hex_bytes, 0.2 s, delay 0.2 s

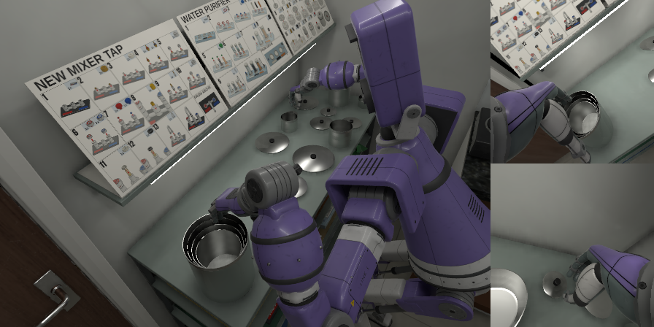R 168 787 1322, -3 100 6, -43 -7 90, 26, tips 15 26 124, 24 67 126, 6 67 125, -10 40 66. L -71 545 420, 0 100 0, 80 0 -60, 96, tips 15 12 123, 21 -106 124, 4 -106 125, -13 -107 122. Base. Camera 847, -8 65 75, 99 11 0

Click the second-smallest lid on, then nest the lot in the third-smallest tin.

81180F805800800800B95800800800800800800800800800800800800800800800800800800000800800800800800800800800800800800800800800800
